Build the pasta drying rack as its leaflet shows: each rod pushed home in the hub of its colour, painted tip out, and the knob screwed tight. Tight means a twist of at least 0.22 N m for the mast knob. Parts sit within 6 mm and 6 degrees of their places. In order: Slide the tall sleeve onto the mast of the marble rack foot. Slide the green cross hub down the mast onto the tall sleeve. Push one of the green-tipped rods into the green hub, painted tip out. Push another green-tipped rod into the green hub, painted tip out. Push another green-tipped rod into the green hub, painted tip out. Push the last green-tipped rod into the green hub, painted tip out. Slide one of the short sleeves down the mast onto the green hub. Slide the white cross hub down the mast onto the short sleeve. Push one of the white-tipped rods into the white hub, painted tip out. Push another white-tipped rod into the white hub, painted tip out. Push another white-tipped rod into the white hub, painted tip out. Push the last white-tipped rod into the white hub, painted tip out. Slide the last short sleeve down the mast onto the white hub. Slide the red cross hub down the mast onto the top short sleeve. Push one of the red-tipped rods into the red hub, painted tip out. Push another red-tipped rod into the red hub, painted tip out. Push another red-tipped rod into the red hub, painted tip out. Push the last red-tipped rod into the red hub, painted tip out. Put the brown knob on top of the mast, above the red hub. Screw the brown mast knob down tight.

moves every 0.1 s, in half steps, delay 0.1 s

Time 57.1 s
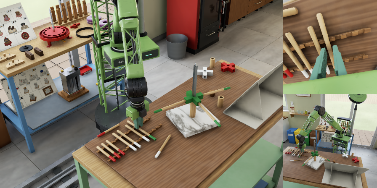C536 R487786569500600500571500570018e475641649

R502514501
hold
hold
R499498502500500500482
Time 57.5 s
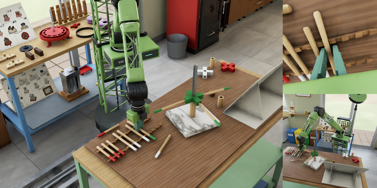C536 R487789569500600500571500570018e476642648

hold
R500500500
hold
hold
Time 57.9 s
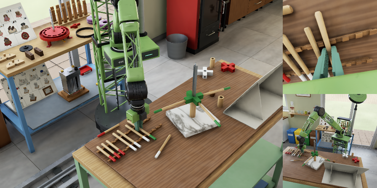C536 R487789569500600500571500570011e475642648

hold
R502484501
R503464503500498500500
R509436518500488500500
R518418535500474500500
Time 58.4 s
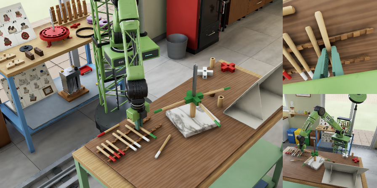C536 R487785569500600500571500571011e475640650

R529410558500456500500
R539416574500440500500
R542428583502432501500
R542438583502430501500
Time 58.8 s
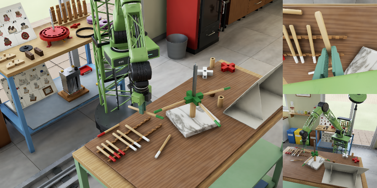C536 R493767581500600499545501589011e478625665

R541448581502430501500
R539454578502430501500
R536458575503430499500
R536464571503430499500
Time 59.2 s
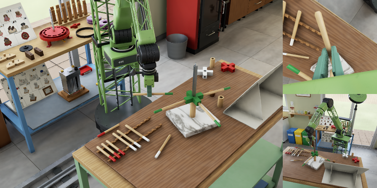C536 R503754601500600499488501599011e482611684

R534468568500430500500
R536472564500430500500
R535474560502430501500
R535478554502430501500
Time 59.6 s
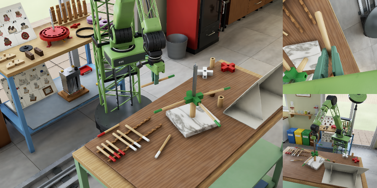C536 R510748614500600499444501583011e484605694

R534482549501430498500
R534484543501430498500
R537490535502430501500
R541492530502430501500
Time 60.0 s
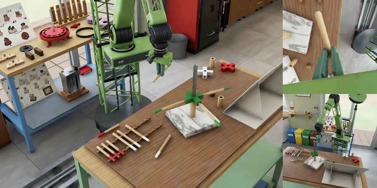C536 R518743625500600500407500537011e488600704

R544498519500430500500
R548506508500430500500
R558524485500432500500
R562540466501438498500
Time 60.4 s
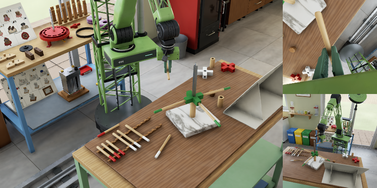C536 R527743629500600500400500491011e491601705

R555548455501456498500
R541548453500476500500
R525538462500490500500
R514526477
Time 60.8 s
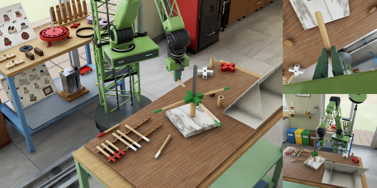C536 R538752620500600501409500458011e500609694

R505510491498500499500
R501504496
hold
hold
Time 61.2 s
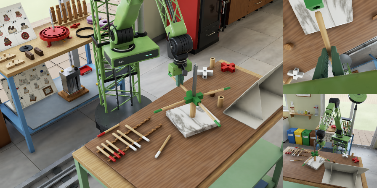C536 R540756617500600500410500457011e503612690

hold
R501500498
R502498494
R503498491
R503500491
R503500491
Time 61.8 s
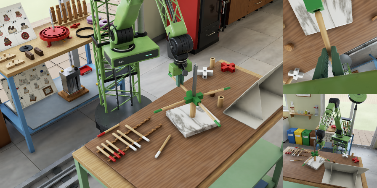C536 R541756616500600500410500457011e503612690

R505500491
R505500491
R505502491
R503500491
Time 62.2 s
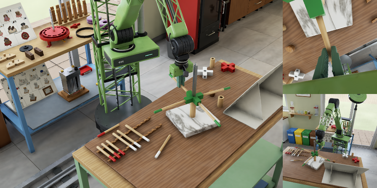C536 R542756613500600500410500457011e503614688

R505500491
R505502491
R506502489
R504502489
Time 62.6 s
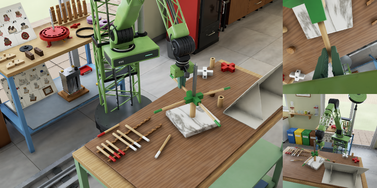C536 R543756612500600500410500457011e504615687

R503502491
R505502491
R505500491
R505500491
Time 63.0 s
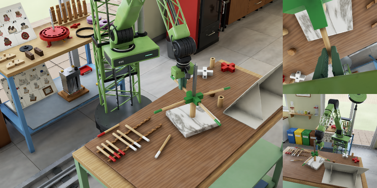C536 R543756610500600500410500457011e505616686

R503498491
hold
R500500500
hold
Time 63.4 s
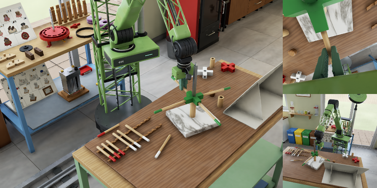C536 R544756608500600501410500457011e505616685

hold
hold
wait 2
R500500500500500500514
R500500500500500500510
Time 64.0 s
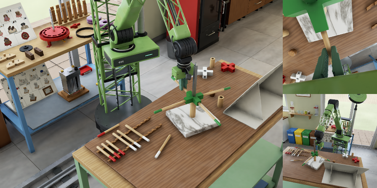C536 R544756609500600500410500457013e505616685

hold
hold
R500494500
R500480500
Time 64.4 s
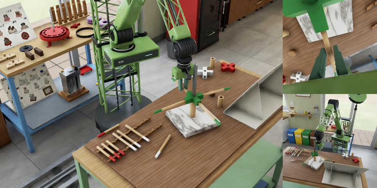C536 R544756608500600500410500457021e505616685

R506470506501494496500
R529472527503482484500
R553480545507470473509
R568488548505464466500
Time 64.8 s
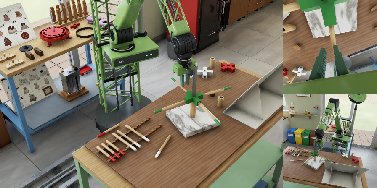C536 R548751612507600502414508449021e503613688

R573494541502464461512
R573496535496466461500
R572496526492468461507
R570496519487470464500
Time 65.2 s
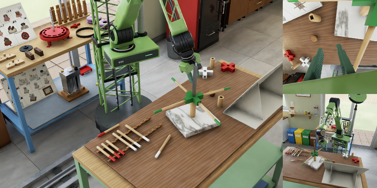C536 R564749621533594507435528429038e503611691

R565498509482472465507
R559498505479476468500
R555502499476478471500
R551506494473482472500
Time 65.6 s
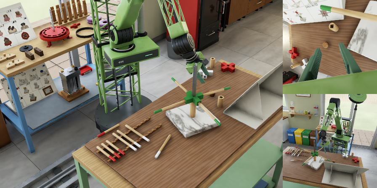C536 R579749623555583502461529413049e505612691

R544510487472484476500
R540516482470488482500
R537526478469490486500
R530538478470492490500
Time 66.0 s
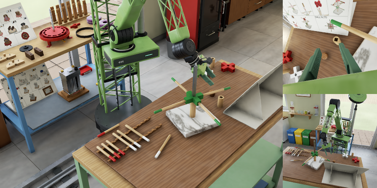C536 R587752619567574491473513405049e509616688

R526552479475496494500
R522554484482498498500
R516546489
R510530495496500501500
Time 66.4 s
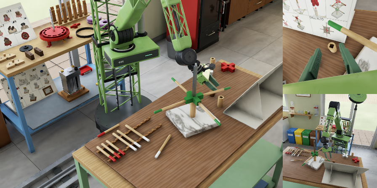C536 R592762615568571483476501403049e514621683

hold
hold
hold
hold
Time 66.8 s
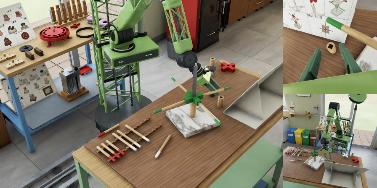C536 R593764615568571482476500403049e516623681

R507516498
R514534496
R521552494
R523556495
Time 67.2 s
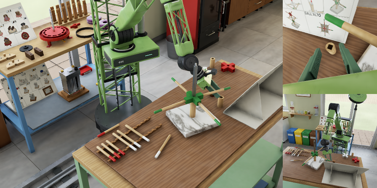C536 R595769614568571483476500403049e518626679

R521548494
R516538495
R511526497
R509522499
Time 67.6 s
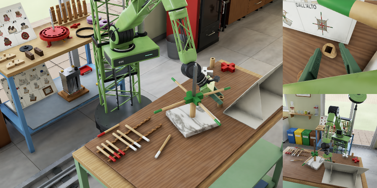C536 R599779614568571483476500403049e524634674

R504510499
hold
hold
R500502500500500500460
R500500500500500500460
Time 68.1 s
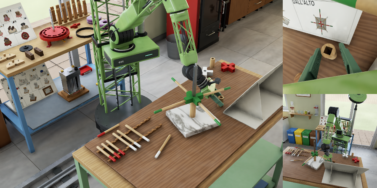C536 R600781613568571483476500403049e526636672

R500500500500500500460
R500500500500500500461
hold
hold
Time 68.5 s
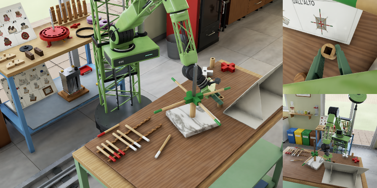C536 R600781613568571483476500403028e526636672

hold
hold
R498484499
R494466500
R468442508501500498500
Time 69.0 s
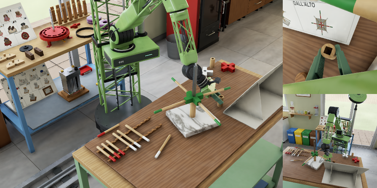C536 R599779613568571483476500403028e525635673

R442426515501502498500
R424412519501502498500
R421406522501502498500
R422402520501504496500
